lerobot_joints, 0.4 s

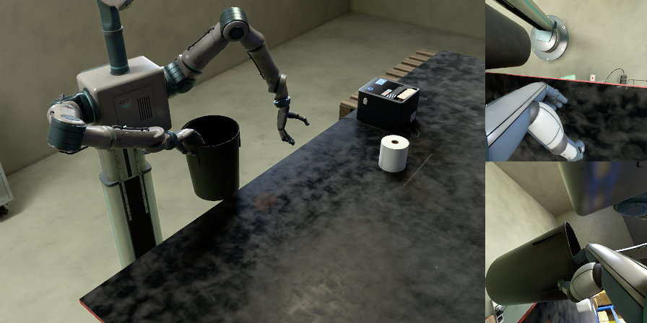R joints 110 22 58 137 -9 6 -118, 218 159 965, 19 51 -84, -63 72 30, 0, tips 16 41 121, 21 60 122, 4 52 121, -12 54 119, -28 64 107. L joints 146 26 -62 118 -116 39 -81, 281 600 907, 55 56 -62, 21 62 75, 77, tips 15 -2 122, 21 -94 122, 4 -94 123, -13 -94 119, -28 -93 103. Torso joints 839. Camera 1650 -589 1990, -69 46 -56, 58 81 -5
{"right_j1.pos": 109.5, "right_j2.pos": 21.5, "right_j3.pos": 58.2, "right_j4.pos": 136.6, "right_j5.pos": -9.0, "right_j6.pos": 6.3, "right_j7.pos": -117.8, "right_grip.pos": 0, "right_thumb_x.pos": 15.7, "right_thumb_y.pos": 41.3, "right_thumb_z.pos": 121.4, "right_index_x.pos": 21.2, "right_index_y.pos": 59.5, "right_index_z.pos": 121.9, "right_middle_x.pos": 4.2, "right_middle_y.pos": 51.5, "right_middle_z.pos": 121.5, "right_ring_x.pos": -12.4, "right_ring_y.pos": 54.1, "right_ring_z.pos": 118.8, "right_little_x.pos": -27.8, "right_little_y.pos": 63.6, "right_little_z.pos": 107.2, "left_j1.pos": 146.2, "left_j2.pos": 26.3, "left_j3.pos": -61.7, "left_j4.pos": 117.6, "left_j5.pos": -115.8, "left_j6.pos": 38.7, "left_j7.pos": -81.0, "left_grip.pos": 83, "left_thumb_x.pos": 14.9, "left_thumb_y.pos": -1.8, "left_thumb_z.pos": 121.8, "left_index_x.pos": 21.0, "left_index_y.pos": -93.7, "left_index_z.pos": 121.6, "left_middle_x.pos": 4.2, "left_middle_y.pos": -93.7, "left_middle_z.pos": 122.5, "left_ring_x.pos": -12.7, "left_ring_y.pos": -94.3, "left_ring_z.pos": 119.4, "left_little_x.pos": -27.9, "left_little_y.pos": -93.4, "left_little_z.pos": 102.6, "t1.pos": 838.7}

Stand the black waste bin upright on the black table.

{"right_j1.pos": 123.6, "right_j2.pos": 28.4, "right_j3.pos": 63.6, "right_j4.pos": 137.4, "right_j5.pos": -0.1, "right_j6.pos": -8.1, "right_j7.pos": -106.4, "right_grip.pos": 0, "right_thumb_x.pos": 17.6, "right_thumb_y.pos": 71.3, "right_thumb_z.pos": 103.4, "right_index_x.pos": 21.0, "right_index_y.pos": 54.2, "right_index_z.pos": 120.5, "right_middle_x.pos": 5.0, "right_middle_y.pos": 36.7, "right_middle_z.pos": 111.7, "right_ring_x.pos": -11.3, "right_ring_y.pos": 45.5, "right_ring_z.pos": 115.0, "right_little_x.pos": -27.8, "right_little_y.pos": 63.6, "right_little_z.pos": 107.2, "left_j1.pos": 145.9, "left_j2.pos": 26.2, "left_j3.pos": -61.7, "left_j4.pos": 116.9, "left_j5.pos": -115.3, "left_j6.pos": 38.0, "left_j7.pos": -81.2, "left_grip.pos": 83, "left_thumb_x.pos": 14.9, "left_thumb_y.pos": -1.7, "left_thumb_z.pos": 121.8, "left_index_x.pos": 21.0, "left_index_y.pos": -94.0, "left_index_z.pos": 121.8, "left_middle_x.pos": 4.2, "left_middle_y.pos": -93.6, "left_middle_z.pos": 122.6, "left_ring_x.pos": -12.8, "left_ring_y.pos": -93.9, "left_ring_z.pos": 119.0, "left_little_x.pos": -27.9, "left_little_y.pos": -93.7, "left_little_z.pos": 102.8, "t1.pos": 838.7}
